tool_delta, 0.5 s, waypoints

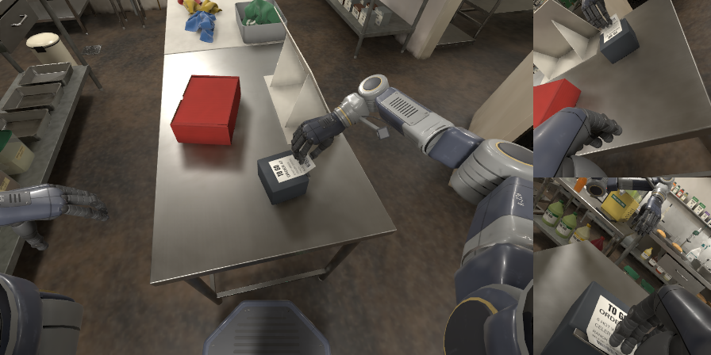R 107 511 419, -32 94 -12, -87 -34 -35, 11, tips 15 32 124, 21 57 126, 4 58 126, -13 58 122, -27 62 109. L -394 456 187, 1 100 0, -82 0 -57, 96, tips 15 11 123, 21 -104 124, 4 -104 126, -12 -104 122, -28 -103 103. Base. Head 0 55. Camera 604, 0 82 57, 100 0 0

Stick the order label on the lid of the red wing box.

R501498500500500500489t500507500i500494499m500495499r500491500l500489500 L500500500t500500501i500499500m500501500r500500500l500500500 B500500500
